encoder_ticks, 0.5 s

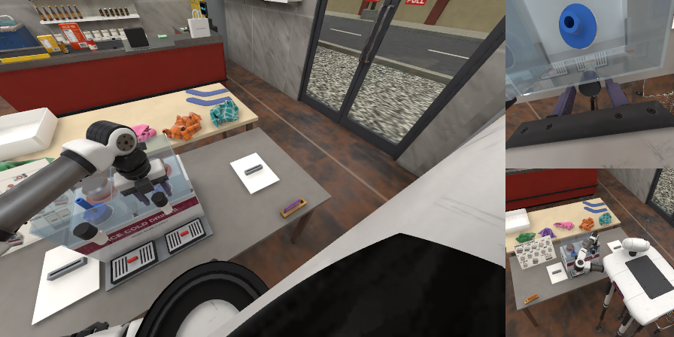R joints -73 101 81 123 77 91 129, 630 70 297, 0 0 -100, 0 -100 0, 54. Torso joints 672. Base. Camera 238 -40 742, 58 -34 -74, -51 -86 0
1217,3195,2975,3449,2920,3084,3515,54,672,0,0,2048

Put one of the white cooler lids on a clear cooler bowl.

1239,3249,2902,3426,2835,3125,3455,54,672,0,0,2048
